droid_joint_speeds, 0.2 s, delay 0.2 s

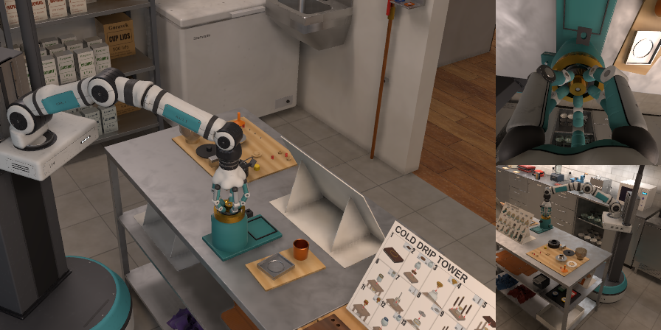R joints -4 58 50 0 72 82, 778 49 941, 0 0 -100, 21 -98 0, 34, tips 0 -25 147, 24 -7 146, 15 20 147, -15 20 147, -24 -8 146. Torso joints 662. Base. Camera 1499 -1420 2146, -34 77 -54, 91 41 1

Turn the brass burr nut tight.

[0.00, 0.01, -0.02, 0.00, 0.01, -0.18, 0.78, 0.000, 0.000, 0.000, 0.000, 0.000, 0.000, 0.000, 0.000, 0.000, 0.000, 0.000, 0.000, 0.000, 0.000, 0.000, 0.000, 0.000, 0.000, 0.00]
